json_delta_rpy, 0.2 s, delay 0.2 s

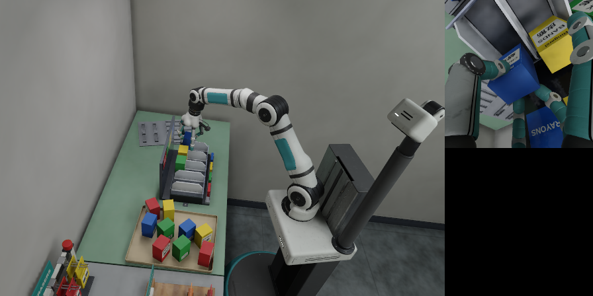R 486 -498 181, 14 -3 -99, 97 -20 14, 47, tips 0 -32 146, 90 -29 145, 18 25 147, -18 25 146, -89 -29 145. Base. Camera 654 774 1228, -21 -73 -65, -98 16 13

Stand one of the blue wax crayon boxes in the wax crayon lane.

{"arm": {"position": {"x": 0.9, "y": 0.1, "z": -4.3}, "grip": 0.21, "index": {"index_x": 3.4, "index_y": -1.0, "index_z": -2.2}, "middle": {"middle_x": 0.6, "middle_y": 1.1, "middle_z": 0.6}, "little": {"little_x": -3.9, "little_y": -1.3, "little_z": -2.2}}}
